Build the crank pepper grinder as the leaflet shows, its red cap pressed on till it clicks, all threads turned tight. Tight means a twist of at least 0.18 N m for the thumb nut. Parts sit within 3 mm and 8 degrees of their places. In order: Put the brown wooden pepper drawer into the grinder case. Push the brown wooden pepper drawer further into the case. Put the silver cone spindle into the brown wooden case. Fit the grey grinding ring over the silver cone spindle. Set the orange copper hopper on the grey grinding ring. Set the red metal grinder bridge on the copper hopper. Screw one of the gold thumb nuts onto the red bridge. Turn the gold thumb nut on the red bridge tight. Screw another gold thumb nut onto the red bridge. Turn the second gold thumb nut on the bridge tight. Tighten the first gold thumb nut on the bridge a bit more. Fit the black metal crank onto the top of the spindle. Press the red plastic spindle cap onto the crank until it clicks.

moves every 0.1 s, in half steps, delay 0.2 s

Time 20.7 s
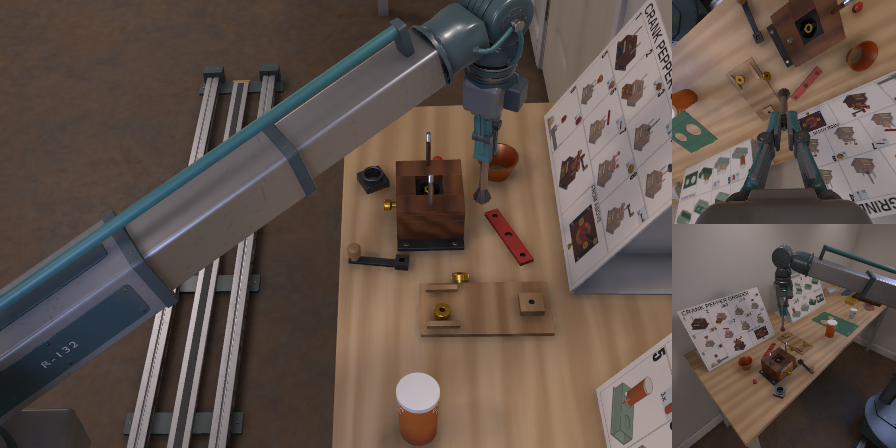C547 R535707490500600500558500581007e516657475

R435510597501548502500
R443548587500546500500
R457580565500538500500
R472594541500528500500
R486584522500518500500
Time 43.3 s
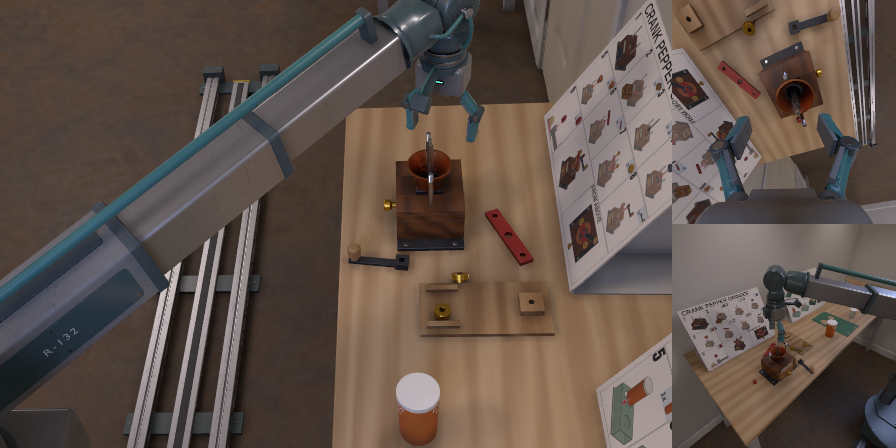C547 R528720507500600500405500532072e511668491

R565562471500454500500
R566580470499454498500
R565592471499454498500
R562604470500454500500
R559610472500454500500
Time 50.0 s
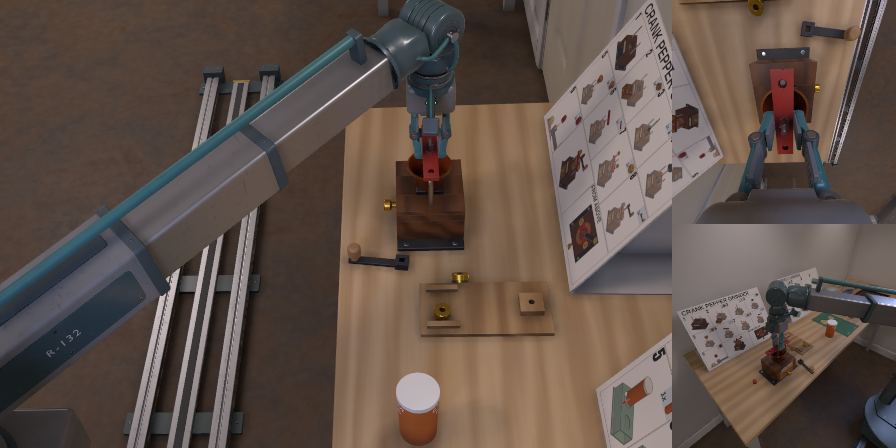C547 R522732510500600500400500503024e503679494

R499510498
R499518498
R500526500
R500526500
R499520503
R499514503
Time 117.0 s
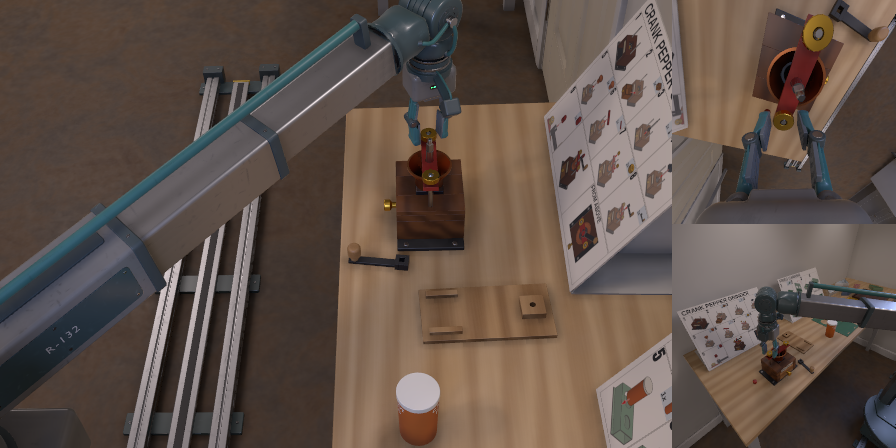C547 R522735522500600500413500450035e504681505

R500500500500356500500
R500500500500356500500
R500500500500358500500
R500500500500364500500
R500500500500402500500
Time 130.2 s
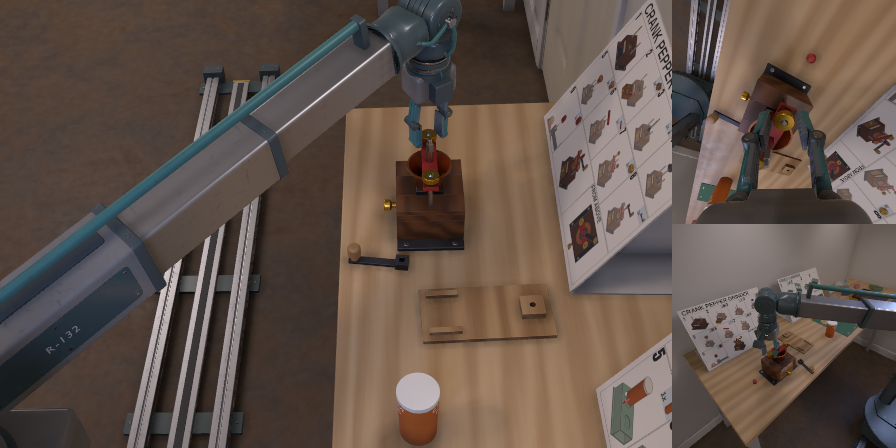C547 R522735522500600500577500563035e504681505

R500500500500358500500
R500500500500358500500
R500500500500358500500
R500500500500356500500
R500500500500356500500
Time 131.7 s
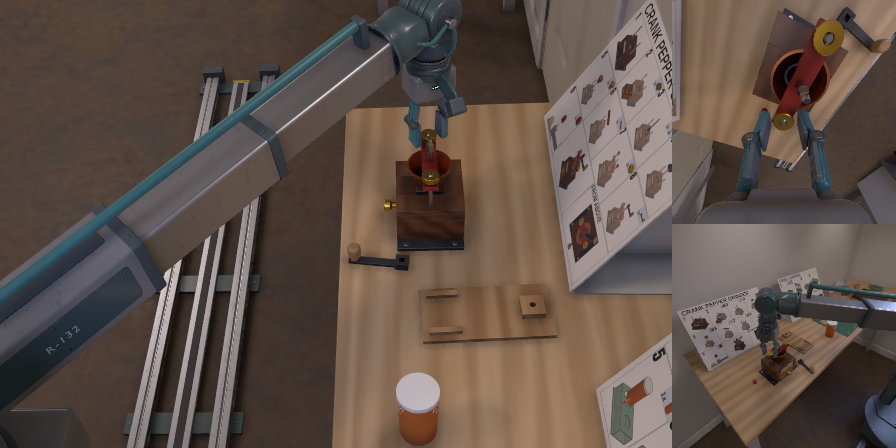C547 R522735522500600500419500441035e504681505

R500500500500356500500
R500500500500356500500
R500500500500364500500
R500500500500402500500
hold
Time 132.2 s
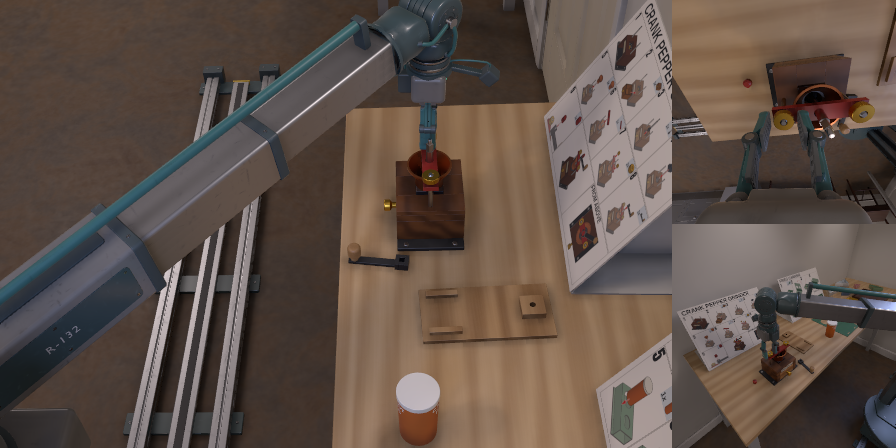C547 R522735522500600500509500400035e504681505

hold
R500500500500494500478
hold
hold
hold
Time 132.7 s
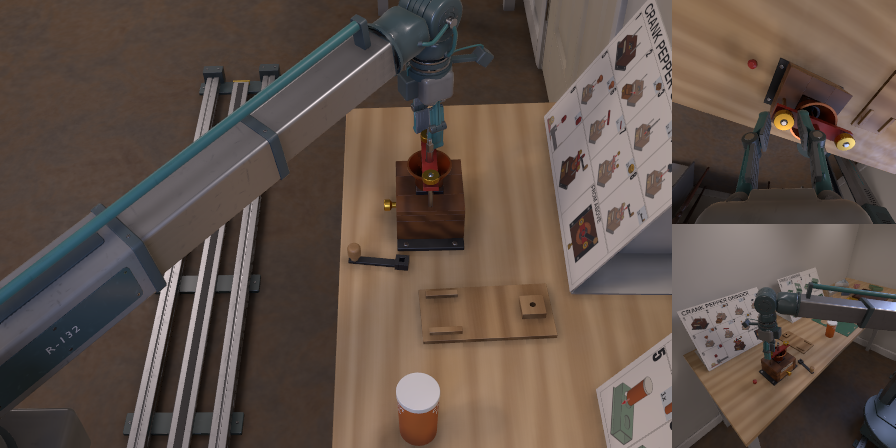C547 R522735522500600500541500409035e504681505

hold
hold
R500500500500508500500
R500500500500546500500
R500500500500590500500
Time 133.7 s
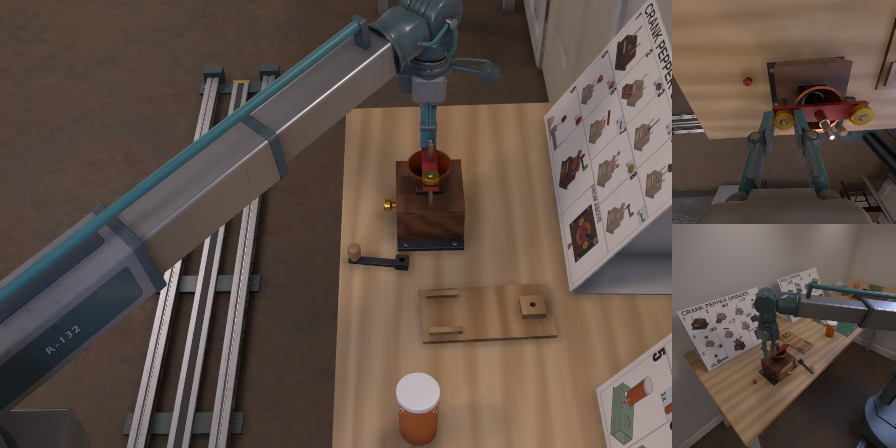C547 R522735522500600500473500404025e504681505

R500500500500642500500
R500502500500642500500
R500502500500642500500
R500502500500642500500
R500502500500642500500
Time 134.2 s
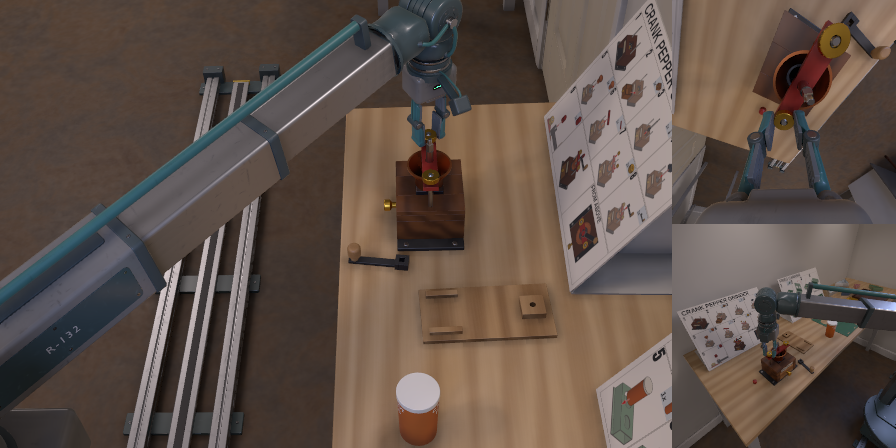C547 R522735522500600500404500473025e504681505

R499502498500642500500
R499502498500642500500
R499502498500642500500
R499500498500642500500
R498500501500642500500
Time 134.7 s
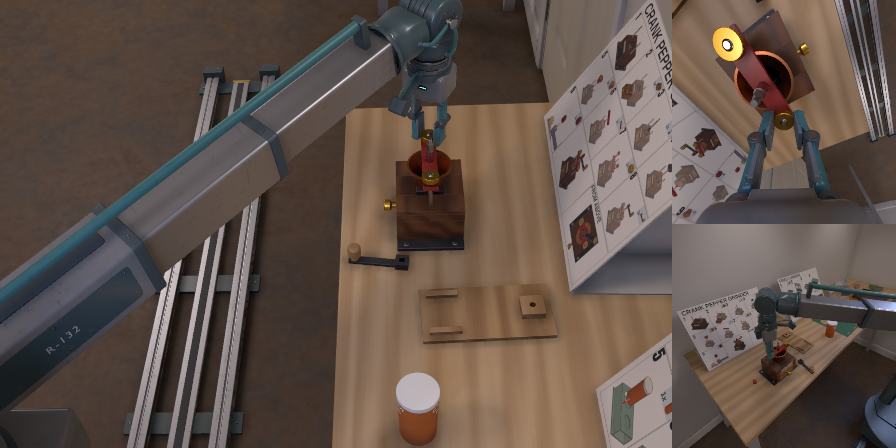C547 R522735522500600500426500567025e504681505

R500500500500642500500
R500500500500644500500
R500500500500638500500
R500500500500600500500
hold
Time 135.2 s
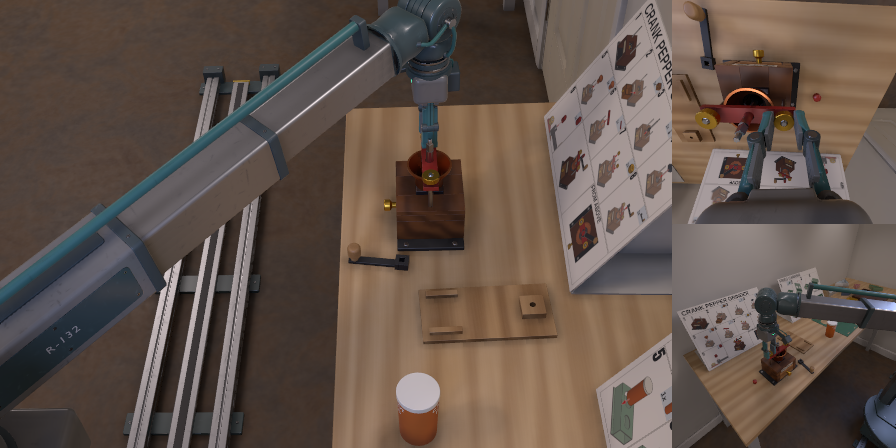C547 R522735522500600500517500599025e504682505

R500500500500524500500
hold
hold
hold
R500500500500502500515
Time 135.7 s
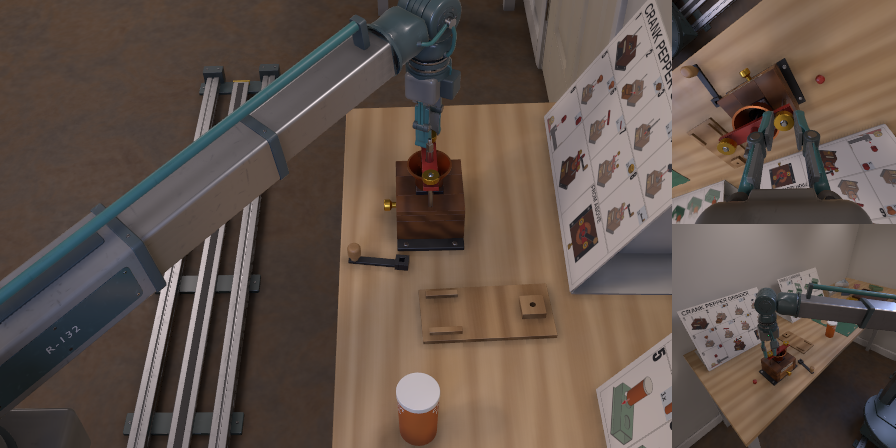C547 R522735522500600500548500588025e504682505

hold
hold
hold
hold
hold
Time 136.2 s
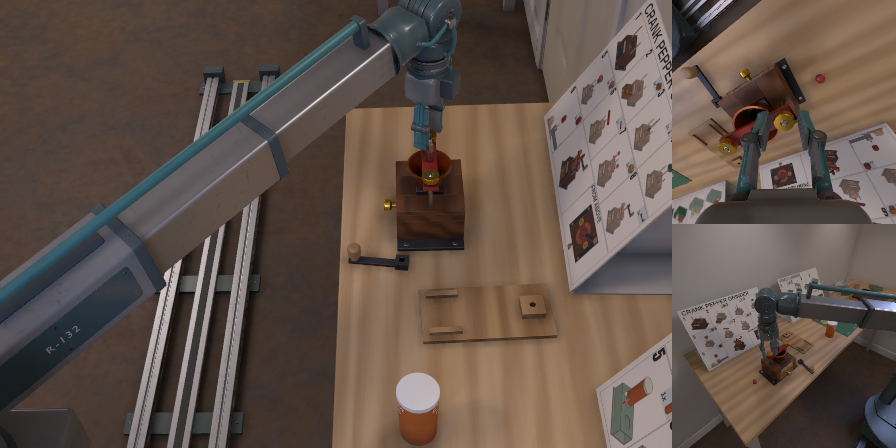C547 R522735522500600500549500587040e504682505

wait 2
R500488500500498500500
R501470497500496500500
R501440494500490500500
R501412490500484500500
R500394478500474500500
R498392465500464500500
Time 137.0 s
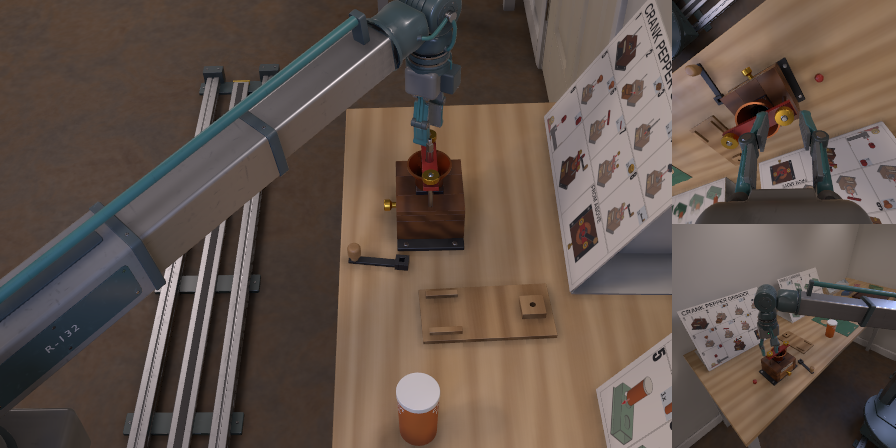C547 R522729522500600500546500589040e504674505

R498408453500458500500
R496430447500454500500
R496460445500452500500
R498484443500452500500
R497510442498452501500
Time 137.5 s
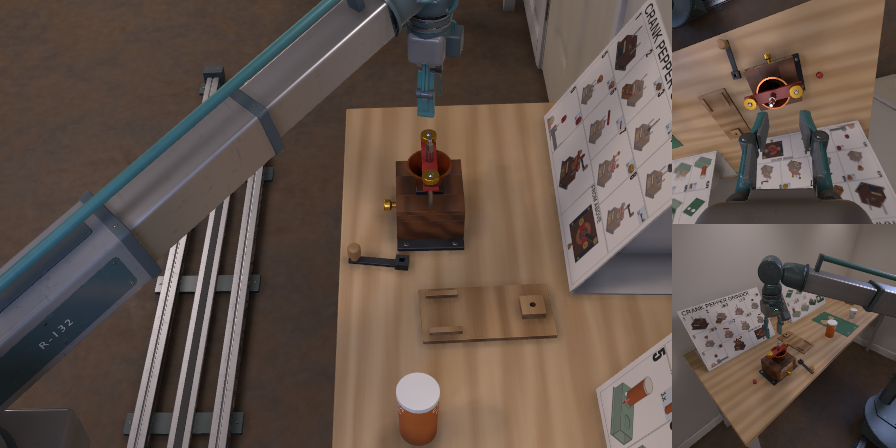C547 R522710514501600500521500598040e503659497

R500532442498452501500
R497560446500452500500
R498586453500454500500
R498604465500462500500
R499606477500470500500
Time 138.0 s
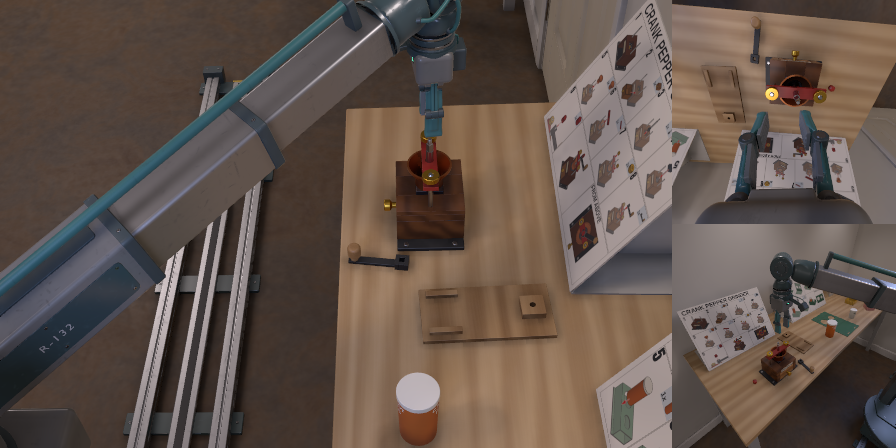C547 R521715502500600500486500599040e502666486

R499588488
R499564496
R502538499
R500520500
R500508500
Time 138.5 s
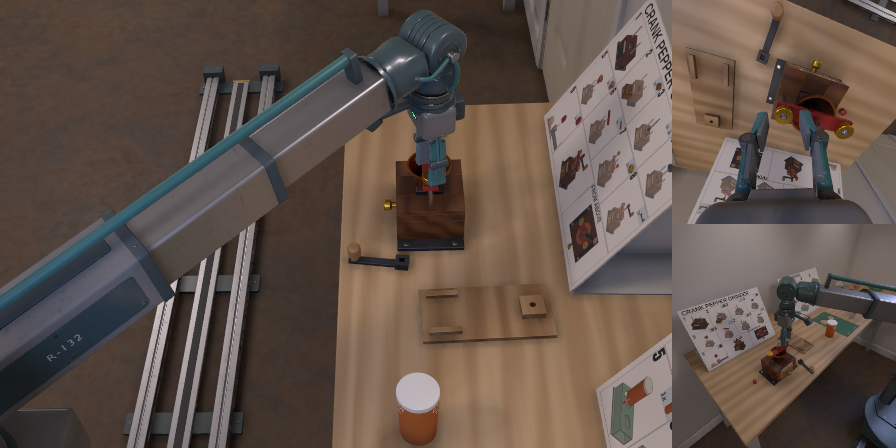C547 R521733498500600500470500595040e502681483

hold
R500500500500500500473
hold
hold
hold
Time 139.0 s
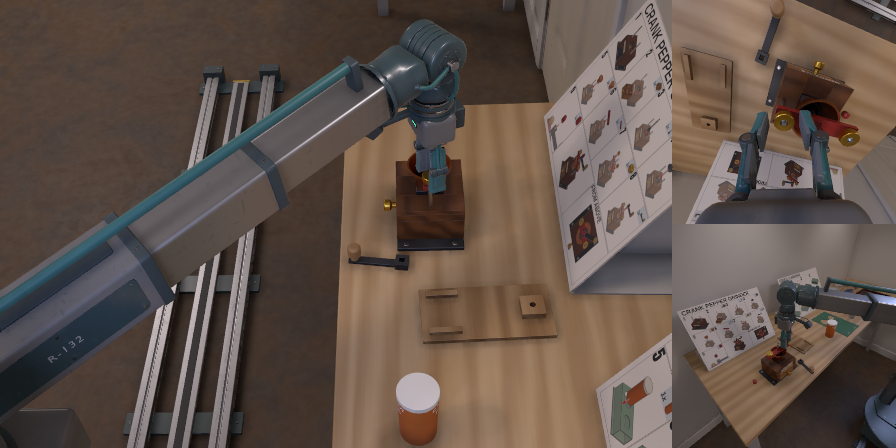C547 R521735498500600500470500595040e502682483

hold
hold
hold
hold
hold
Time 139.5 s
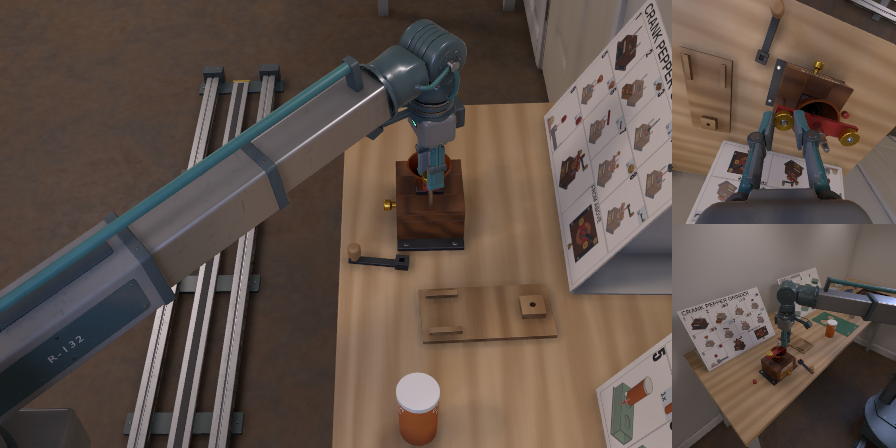C547 R521735498500600500470500595025e502682483

hold
R500500500500536500500
R500500500500574500500
R500500500500602500500
R500500500500612500500
R500500500500616500500
R500500500500618500500
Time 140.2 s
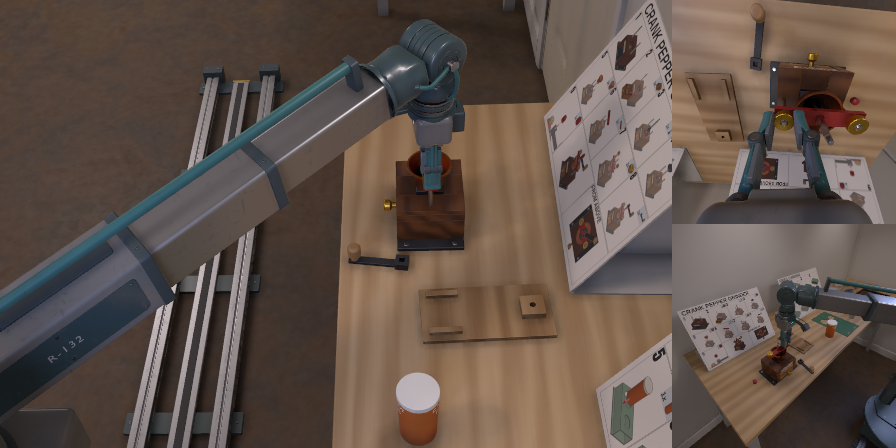C547 R521735498500600500508500600025e502682483

R500500500500616500500
R500500500500616500500
R500500500500618500500
R500500500500612500500
R500500500500582500500
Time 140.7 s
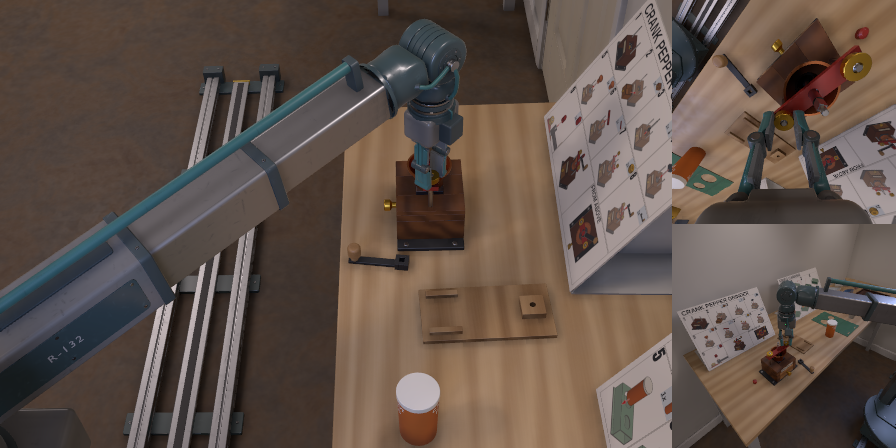C547 R521735498500600500578500562024e502682483

hold
R499500498500520500500
hold
hold
hold
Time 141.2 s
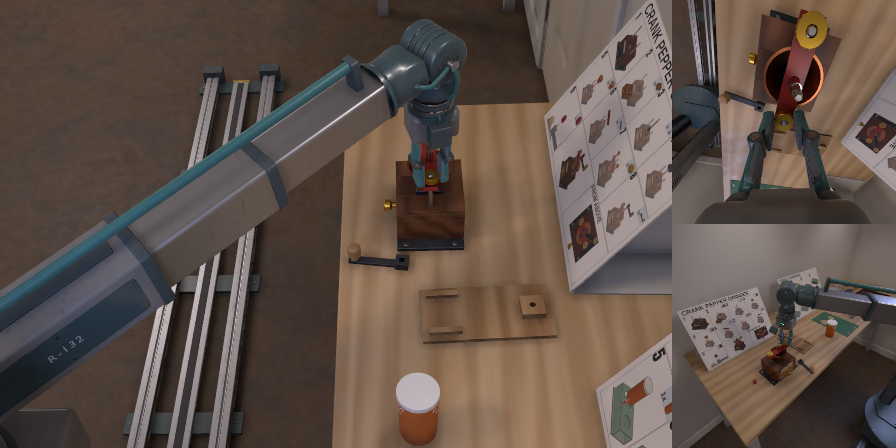C547 R521735498500600500597500523025e502682483

R500500500500530500500
R500500500500554500500
R500500500500552500500
hold
R500500500500514500500
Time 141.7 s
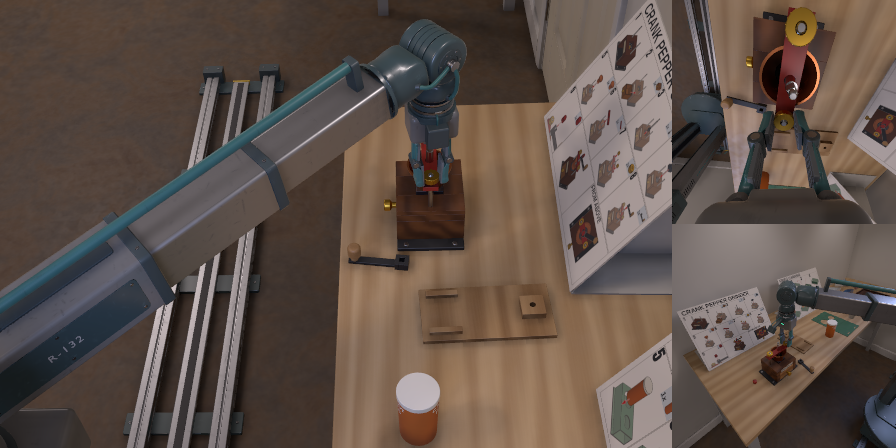C547 R521735498500600500600500505025e502682483

hold
hold
hold
R500500500500502500516
hold
hold
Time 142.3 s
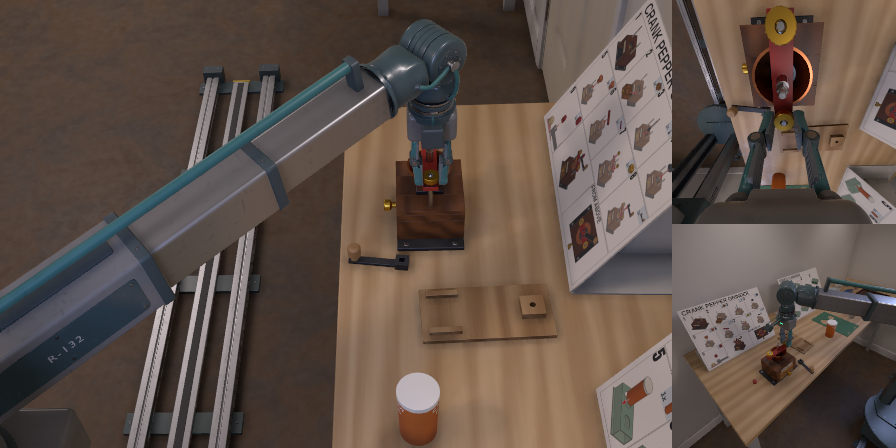C547 R521735498500600500600500497024e502682483

hold
hold
hold
hold
hold
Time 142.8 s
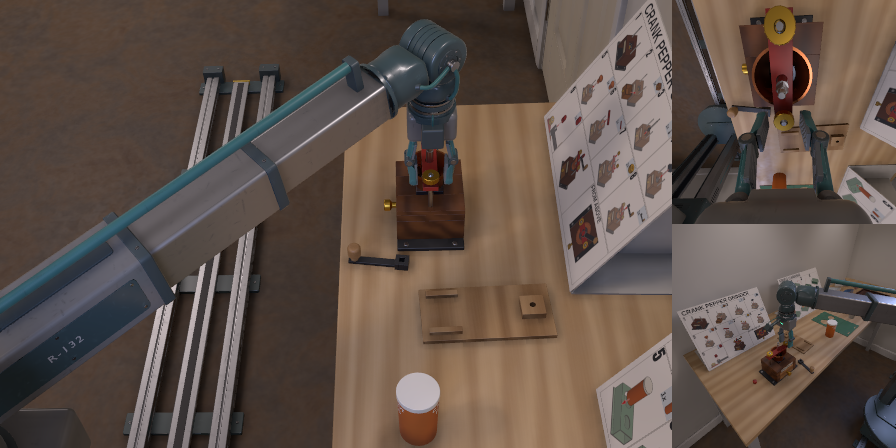C547 R521735498500600500600500496041e502682483

R500488500500498500500
R499474498500492500500
R495450496500478500500
R491432490500462500489
R485430481500442500500
R478442474500428500500
R473468467500418500500
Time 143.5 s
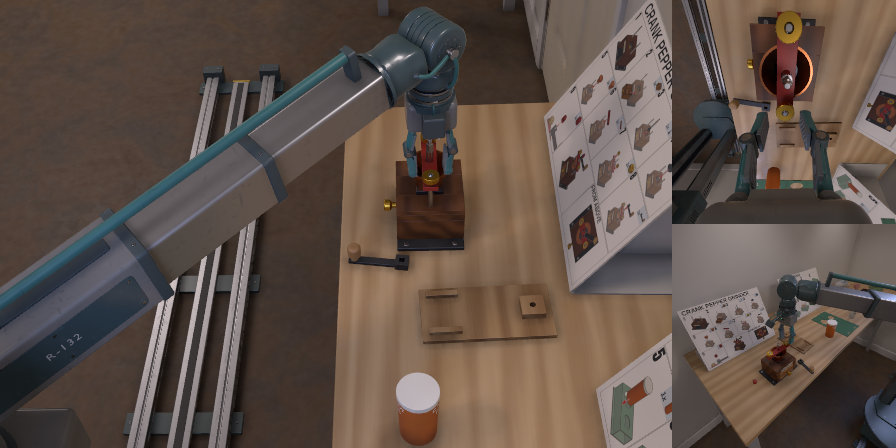C547 R520727497500600500599500511038e501673482

R469494465500416500500
R468522464500414500500
R468548464500414500500
R471574464498414501500
R472594466500418500500
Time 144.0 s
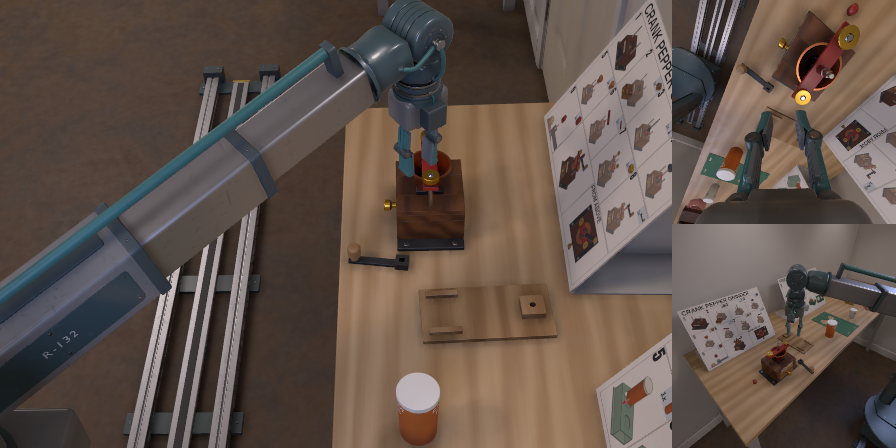C547 R514725490500600500573500568030e494673475

R477610470500426500500
R480618475500436500500
R486616483500448500500
R491606490500462500500
R495582496500474500500
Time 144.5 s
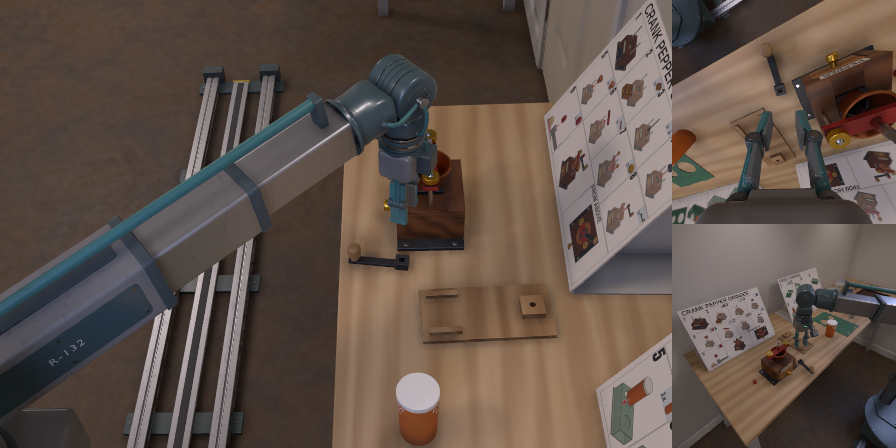C547 R510744484500600500533500594030e489692469

R498556497
R499530498500492500500
hold
R500504500
hold
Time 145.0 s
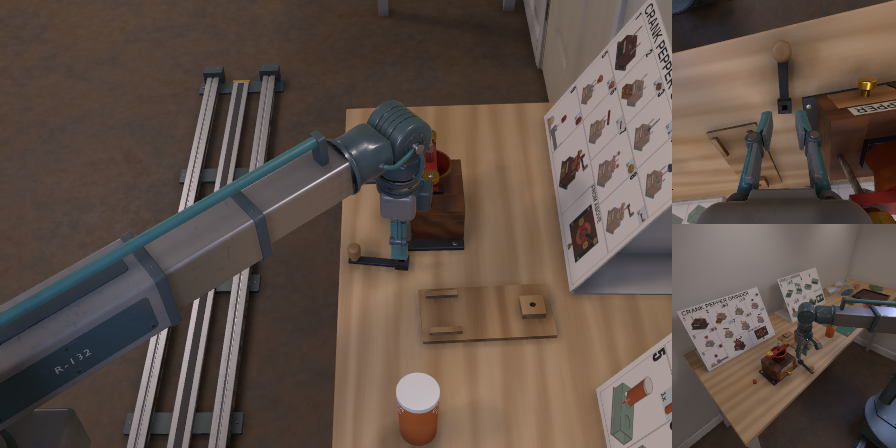C547 R509758483500600500518500598030e489702468

hold
R500508500
R500518500
R500534500
R500544500
R500544500
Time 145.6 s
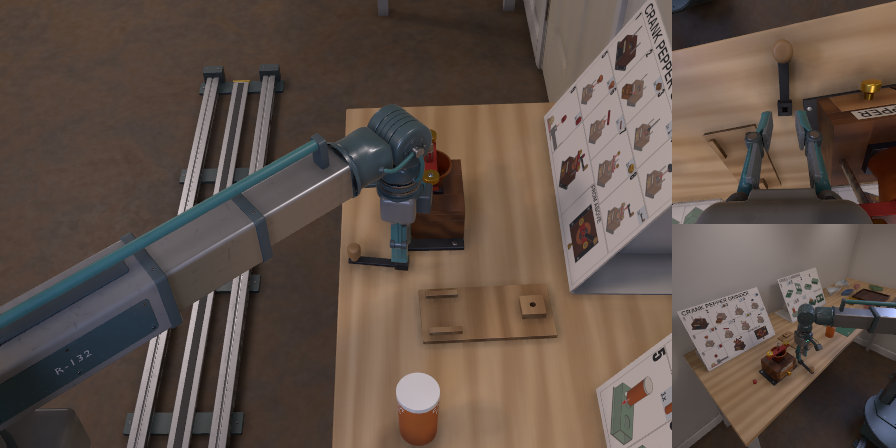C547 R509760483500600500518500598030e489704468

R500536500
R500522500
R500512500
hold
hold
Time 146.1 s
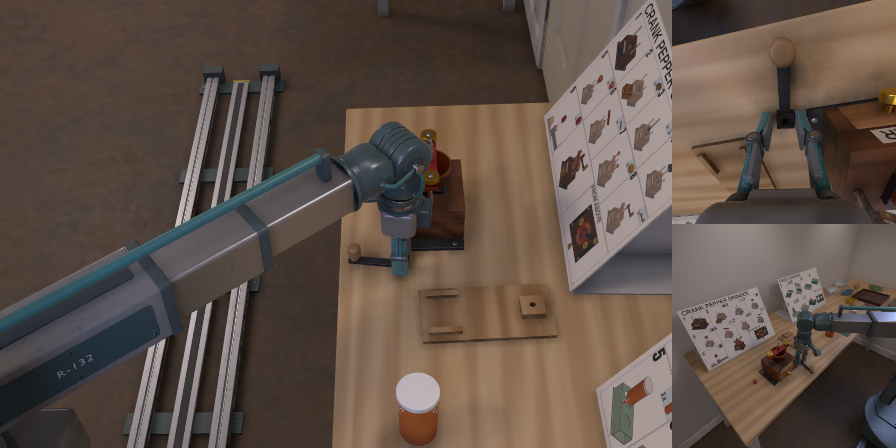C547 R509768483500600500518500598030e489710468

R500500500500500500480
hold
hold
hold
hold
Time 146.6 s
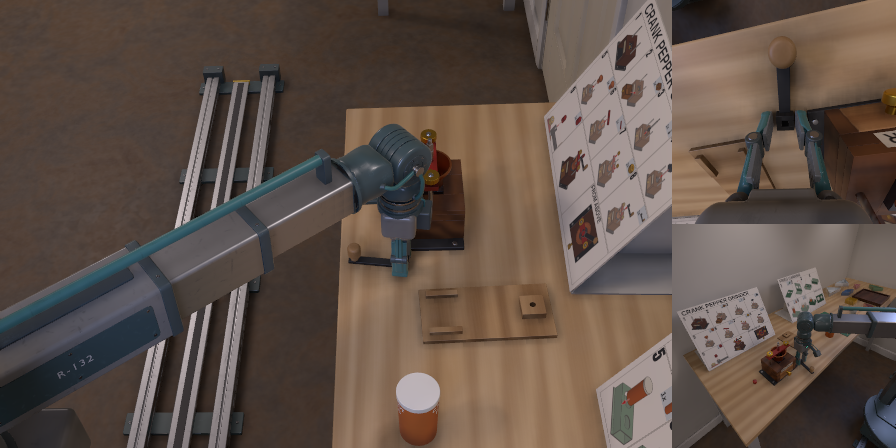C547 R509768483500600500518500598022e489710468

hold
hold
hold
R500488500500498500500
R501472502500492500500
R502442503500480500500
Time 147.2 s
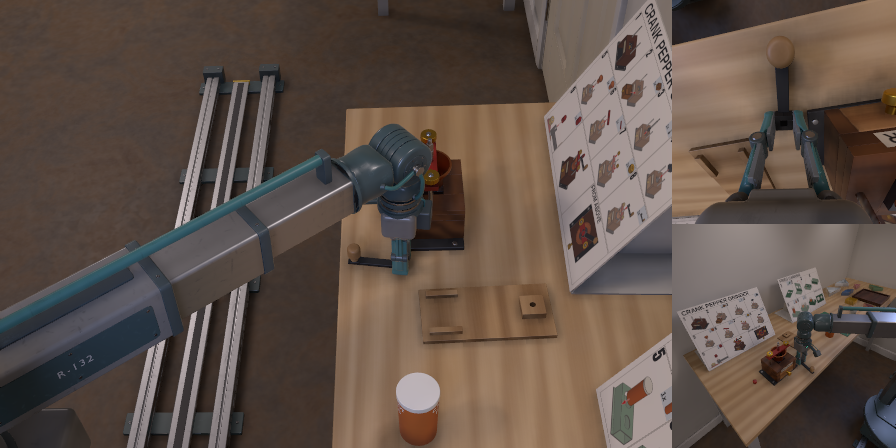C547 R509768483500600500517500598021e489710468

R503414508500466500500
R506390516500448500500
R511378524500432500500
R514380532500420500500
R517386537500414500500
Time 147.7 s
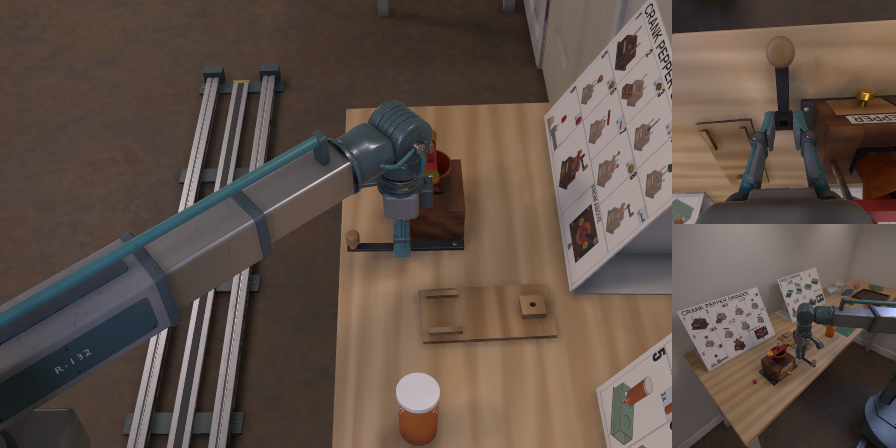C547 R509753485500600500496500600021e490695470

R520398540500410500500
R519408543500410500500
R520418544500408500500
R519428545500408500500
R520438544500408500500
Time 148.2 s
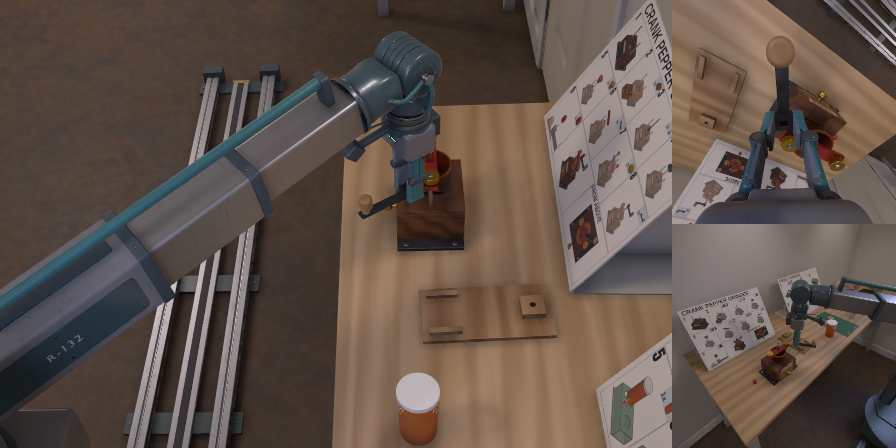C547 R513731492500600500438500579021e494676478

R520446544500408500500
R522456543500408500500
R520464544500408500500
R519476543500408500500
R519488543500408500500
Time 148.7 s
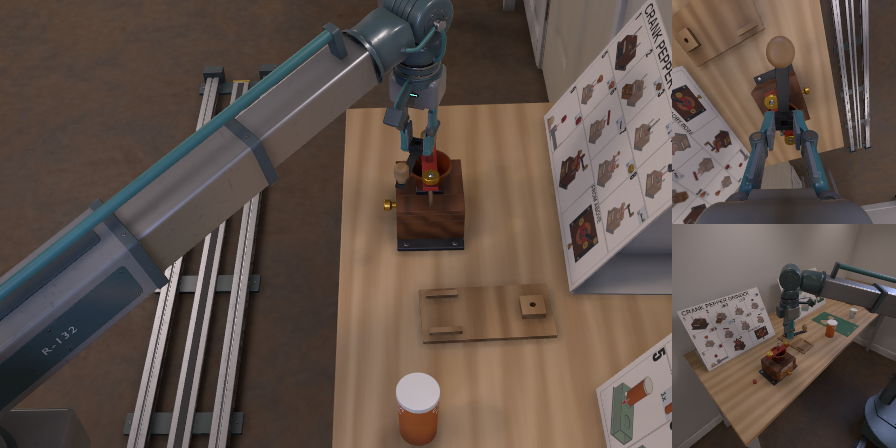C547 R517718502500600500403500524021e499666487

R517504537500410500500
R514520532500416500500
R510530522500432500500
R506534513500450500500
R503524505
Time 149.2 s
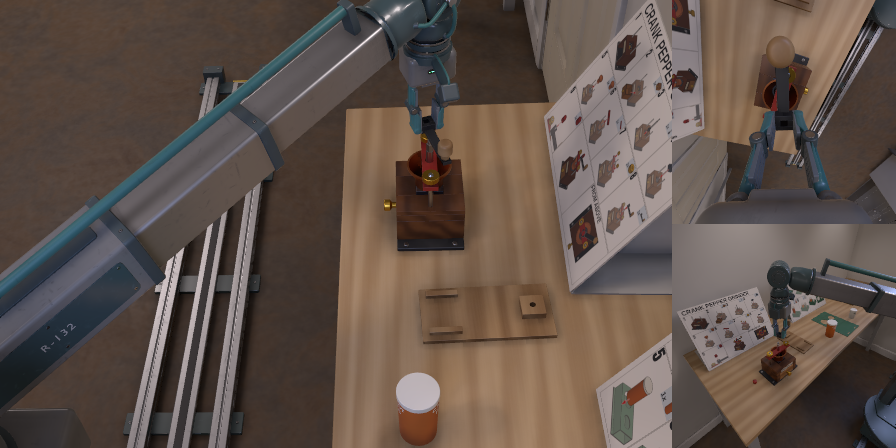C547 R521718510499600500408500461021e503667494

hold
R500504500499496498500
hold
hold
hold
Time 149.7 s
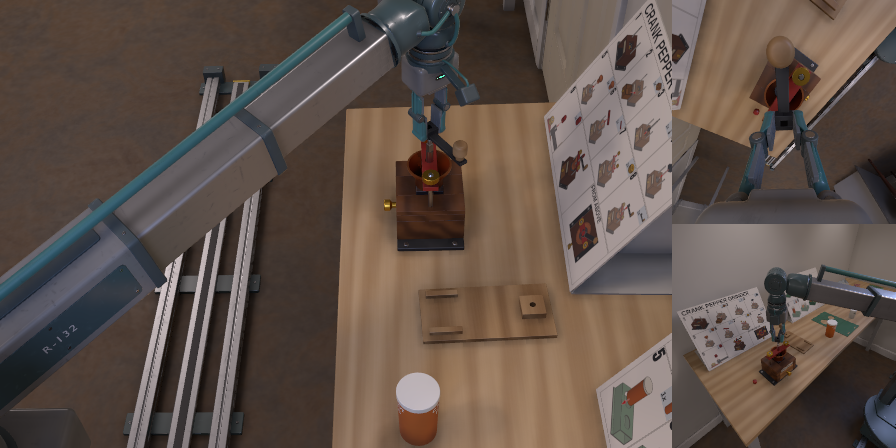C547 R521722511500600500416500446021e503670495

R501508497
R502516496
R503522498
R503522498
R502518499
